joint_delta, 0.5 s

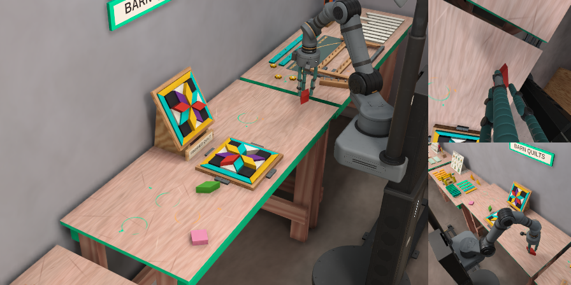R joints 51 -26 24 112 -13 51 -14, 466 -264 112, 0 0 -100, -40 -91 0, 44. Torso joints 765. Base. Camera -423 1917 1377, 44 -70 -55, -85 -53 0

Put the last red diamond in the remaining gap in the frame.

R381458421611514465743495
